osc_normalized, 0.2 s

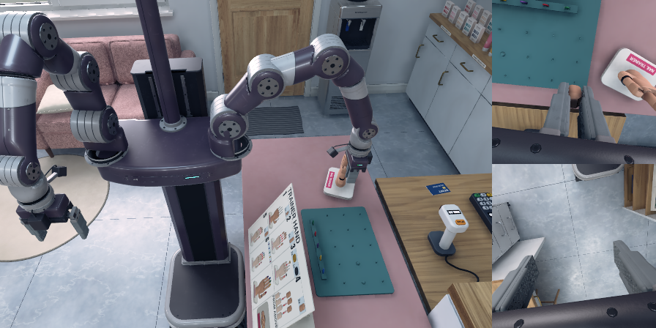R 342 -230 409, 0 0 -100, 0 100 0, 94. L 54 592 242, 0 -1 -100, -100 9 0, 16. Base. Camera 834 220 1105, -71 1 -70, 4 100 -3

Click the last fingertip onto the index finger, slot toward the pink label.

[-0.002, 0.002, 0.001, 0.000, 0.000, 0.000, -1.00, -0.156, 0.039, 0.070, 0.005, 0.002, 0.470, 1.00, 0.000, 0.000, 0.000]
